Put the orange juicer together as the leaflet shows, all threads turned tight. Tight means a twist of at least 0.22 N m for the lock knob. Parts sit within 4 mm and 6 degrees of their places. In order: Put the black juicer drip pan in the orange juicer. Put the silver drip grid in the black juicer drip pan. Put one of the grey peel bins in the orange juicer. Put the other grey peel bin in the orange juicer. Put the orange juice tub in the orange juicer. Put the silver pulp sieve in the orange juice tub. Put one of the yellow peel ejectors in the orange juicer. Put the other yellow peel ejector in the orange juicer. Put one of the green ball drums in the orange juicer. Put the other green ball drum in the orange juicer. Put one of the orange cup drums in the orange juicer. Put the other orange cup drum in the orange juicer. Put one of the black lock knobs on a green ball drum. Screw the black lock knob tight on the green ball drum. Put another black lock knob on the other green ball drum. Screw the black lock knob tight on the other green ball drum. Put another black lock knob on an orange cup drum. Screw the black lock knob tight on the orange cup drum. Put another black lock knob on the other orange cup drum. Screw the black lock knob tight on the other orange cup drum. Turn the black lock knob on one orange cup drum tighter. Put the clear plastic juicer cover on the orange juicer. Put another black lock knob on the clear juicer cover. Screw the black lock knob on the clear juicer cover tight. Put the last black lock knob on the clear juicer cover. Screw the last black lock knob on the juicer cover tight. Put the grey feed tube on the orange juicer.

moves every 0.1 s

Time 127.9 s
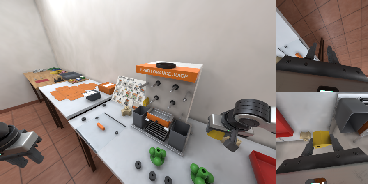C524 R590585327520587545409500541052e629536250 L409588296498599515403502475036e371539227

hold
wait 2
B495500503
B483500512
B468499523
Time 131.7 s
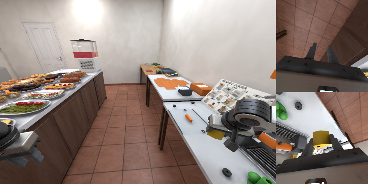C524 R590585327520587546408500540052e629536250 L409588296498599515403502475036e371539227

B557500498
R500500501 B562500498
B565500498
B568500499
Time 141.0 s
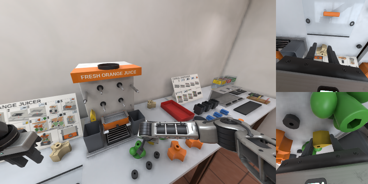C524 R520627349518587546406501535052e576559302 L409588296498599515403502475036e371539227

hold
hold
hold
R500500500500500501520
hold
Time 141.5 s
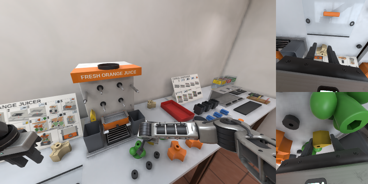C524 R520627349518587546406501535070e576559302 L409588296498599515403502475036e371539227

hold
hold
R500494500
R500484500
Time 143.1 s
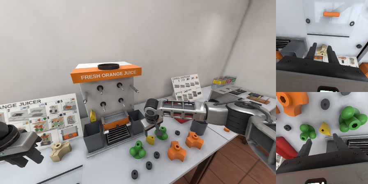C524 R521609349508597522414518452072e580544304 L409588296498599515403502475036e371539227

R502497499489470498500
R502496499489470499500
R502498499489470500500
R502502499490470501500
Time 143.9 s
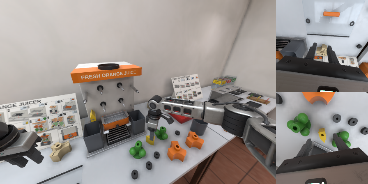C524 R523614348500600500466500406072e579547304 L409588296498599515403502475036e371539227

R499503500500499500500
Re499496501
hold
hold
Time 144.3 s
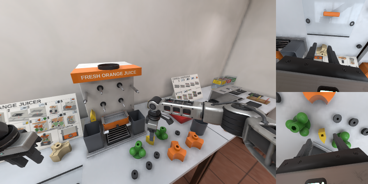C524 R522614348500600500467500406072e579546304 L409588296498599515403502475036e371539227

hold
R500509500500500500466
R499517500
R499520500500501500500
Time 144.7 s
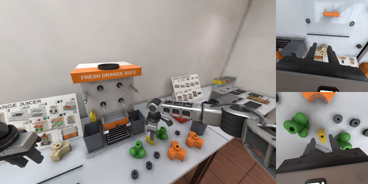C524 R522618348500600500467500406038e578548304 L409588296498599515403502475036e371539227

R500518500
R500517499
R500514500
R500509500
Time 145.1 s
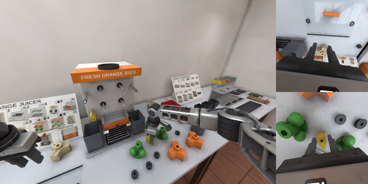C524 R522625348500600500466500406038e577552304 L409588296498599515403502475036e371539227

hold
hold
hold
R500499500500500500462
hold
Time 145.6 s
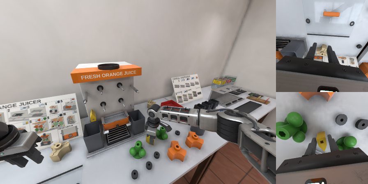C524 R522626348500600500466500406029e576552304 L409588296498599515403502475036e371539227

R500500500
hold
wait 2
R500484500
R499468500503501502500
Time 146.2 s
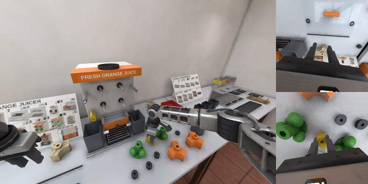C524 R522624347500600500466500406025e577551304 L409588296498599515403502475036e371539227

R496462501511506506500
R494467501518511510500e530486491
R493474502522513514500e533491487
R492480502524513516500
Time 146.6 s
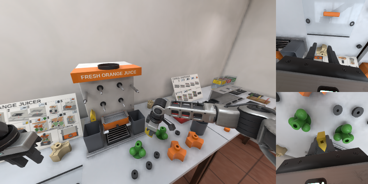C524 R520610348491598520455514412025e589545300 L409588296498599515403502475036e371539227

R491484502524513518500
R490484502523513520500
R491483503522512521500
R491481504522511521500
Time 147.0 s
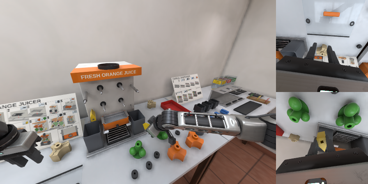C524 R516602349472576559431527432025e599550293 L409587296498599515403502475036e371539227

R489481505522509522500
R487481507522508524500
R486481509521507524500
R485481510520506524500
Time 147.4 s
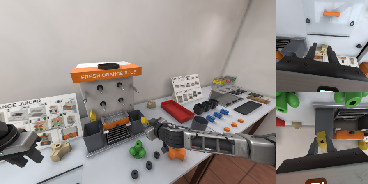C524 R511594352460542582416518450025e601563287 L409587296498599515403502475036e371539227

R483482513519504523500e487534490
R481484515518503521500e481532493
R479488520515501516500e476527498
R479492523511500512500e473521503
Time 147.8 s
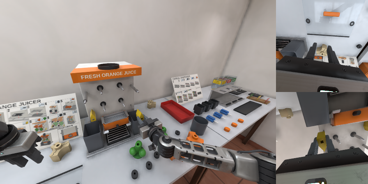C524 R503588359457507590410504457025e594577284 L409588296498599515403502475036e371539227

R483496523506500507500
R487499519
R493499512
R497499505
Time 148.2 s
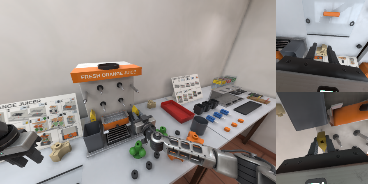C524 R498587366457500590410500457025e586580286 L409588296498599515403502475036e371539227

hold
R500500500
hold
hold
R498499505500501501500
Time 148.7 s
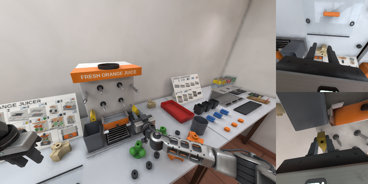C524 R497587367457500590410500457025e586580286 L409588296498599515403502475036e371539227

R497499510499501501500
R495499511499501501500
R496499510
R494500513
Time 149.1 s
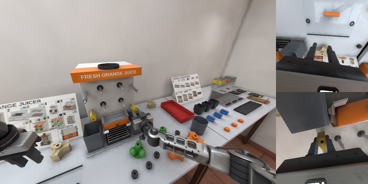C524 R495586372458501591409498458025e582580288 L409588296498599515403502475036e371539227

R492500517
R492500517e487495509
R493500515
R494499512
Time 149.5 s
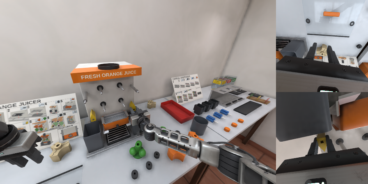C524 R492587379458500591409498458025e577579291 L409588296498599515403502475036e371539227

R496500509
hold
R499500501
hold
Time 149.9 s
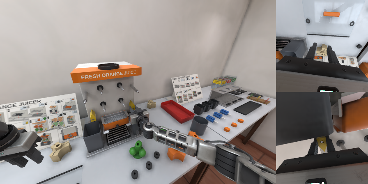C524 R491587381458501591409498458025e575579292 L409588296498599515403502475036e371539227

hold
R500499500500500500525
hold
hold
hold
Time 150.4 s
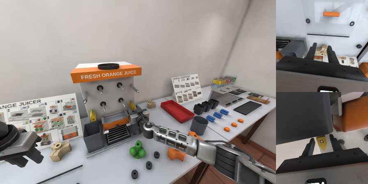C524 R491586381458501591409498458050e575579292 L409588296498599515403502475036e371539227

R501501498
R505501489
R511500478500500499500
R517497469499500497500e529496490
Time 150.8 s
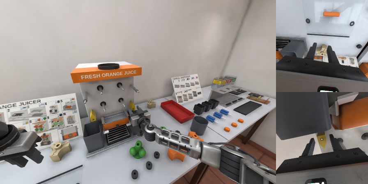C524 R494587376458501591409499458050e579579290 L409588296498599515403502475036e371539227

R521494466499499492500e534488492
R522496474499498481500e534476499
R522501484497497470500e529464507
R521503491496496465500e523457511
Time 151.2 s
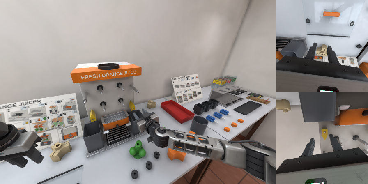C524 R503585365458514589413521455050e593570290 L409588296498599515403502475036e371539227

R520504494496494465500e518456510
R520506496496491466500e514456508
R519506497496489466500
R518507498495488467500
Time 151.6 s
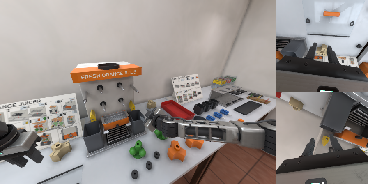C524 R510587363460537584435554446050e599551293 L409587296498599515403502475036e371539227

R517508499494486468500
R517510499494484469500
R516511500494482470500
R515511500493480471500
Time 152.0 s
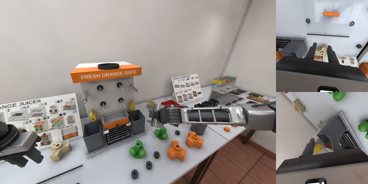C524 R518591362467563570486570430050e599536295 L409587296498599515403502475036e371539227

R515511501492479472500e487464506
R515512501492477473500
R515512501492476475500
R515511500490475477500
